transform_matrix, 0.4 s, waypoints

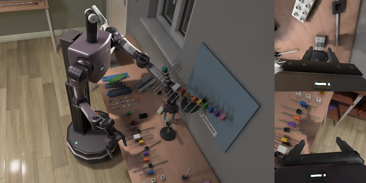R 436 -401 108, 45 -18 -88, -39 -92 0, 110. L 661 27 51, 9 -26 -96, 93 36 0, 50. Base. Camera 706 -1079 1448, -19 66 -73, 93 37 9
right matrix: 0.806 -0.390 0.446 0.436 -0.343 -0.921 -0.185 -0.401 0.483 -0.004 -0.876 0.108; gripper: 0.110
left matrix: -0.343 0.935 0.094 0.661 0.898 0.355 -0.259 0.027 -0.275 -0.004 -0.961 0.051; gripper: 0.050
base: 0.000 0.000 0.000

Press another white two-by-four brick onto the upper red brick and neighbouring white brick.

right matrix: 0.806 -0.389 0.446 0.437 -0.343 -0.921 -0.185 -0.400 0.483 -0.004 -0.876 0.108
left matrix: -0.335 0.938 0.091 0.660 0.901 0.348 -0.259 0.029 -0.274 -0.005 -0.962 0.043
